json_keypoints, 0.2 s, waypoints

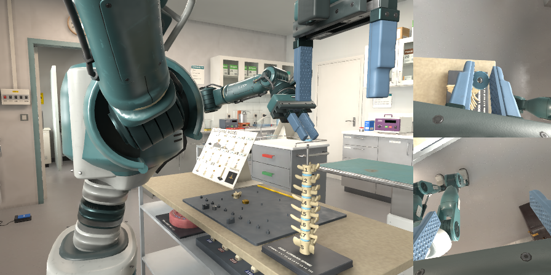R 258 -384 1255, 0 0 -100, 0 -100 0, 110. L 449 -89 1170, 3 -71 -71, -100 -4 0, 20. Base. Camera -1 -672 1233, 31 95 -10, 95 -31 -1
{"right": {"points": [257.5, -384.3, 1375.1, 257.5, -319.3, 1255.0, 257.5, -449.3, 1255.1]}, "left": {"points": [445.0, -4.0, 1255.0, 428.9, -89.6, 1170.0, 469.0, -87.8, 1170.1]}, "base": [0.0, 0.0, 0.000]}

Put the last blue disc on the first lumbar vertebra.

{"right": {"points": [257.5, -383.9, 1375.5, 257.5, -318.9, 1255.5, 257.6, -448.9, 1255.5]}, "left": {"points": [444.2, -6.6, 1247.8, 429.6, -92.3, 1163.0, 467.1, -90.6, 1163.1]}}
